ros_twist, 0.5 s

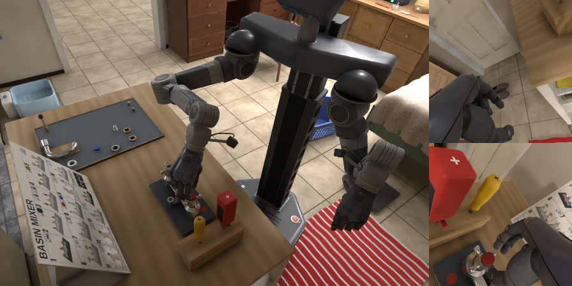R 556 -39 985, -1 0 -100, 97 24 -1, 30, tips 15 24 125, 24 69 125, 7 69 125, -10 40 66, -21 40 59. L 346 351 956, 0 0 -100, -100 0 0, 18, tips 15 -24 125, 15 -69 125, 6 -44 74, -10 -40 66, -22 -39 59. Base. Camera 937 320 1693, -58 -43 -70, -62 78 4

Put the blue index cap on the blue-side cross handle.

right_twist: {linear: {x: 0.008, y: -0.213, z: -0.002}, angular: {x: 0.00, y: -0.01, z: -0.09}}
right_gripper: {position: 0.035}
right_thumb: {thumb_x: 0.000, thumb_y: -0.005, thumb_z: 0.000}
right_index: {index_x: 0.000, index_y: 0.007, index_z: 0.000}
right_middle: {middle_x: 0.000, middle_y: 0.006, middle_z: 0.000}
right_ring: {ring_x: 0.000, ring_y: 0.000, ring_z: 0.000}
right_little: {little_x: 0.000, little_y: 0.000, little_z: 0.000}
left_twist: {linear: {x: 0.000, y: -0.001, z: 0.000}, angular: {x: 0.00, y: 0.00, z: 0.00}}
left_gripper: {position: 0.017}
left_thumb: {thumb_x: 0.000, thumb_y: 0.000, thumb_z: 0.000}
left_index: {index_x: 0.000, index_y: 0.000, index_z: 0.000}
left_middle: {middle_x: 0.000, middle_y: 0.000, middle_z: 0.000}
left_ring: {ring_x: 0.000, ring_y: 0.000, ring_z: 0.000}
left_little: {little_x: 0.000, little_y: 0.000, little_z: 0.000}
cmd_vel: {linear: {x: 0.000, y: 0.000}, angular: {z: 0.000}}
